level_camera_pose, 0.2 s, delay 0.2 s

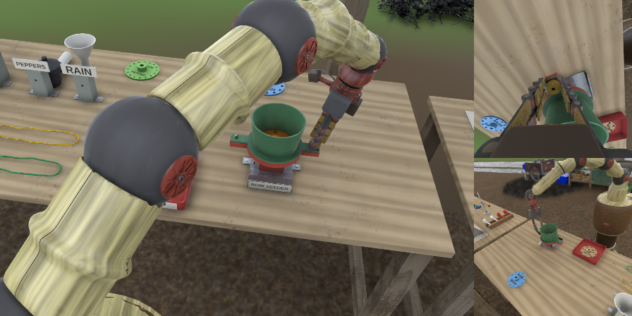R 248 711 793, -18 98 9, -48 0 -88, 35. Camera 829, 4 71 71, 100 -5 0
R562678448482598509452500412035

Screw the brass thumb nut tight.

R562678448481598492534499406026
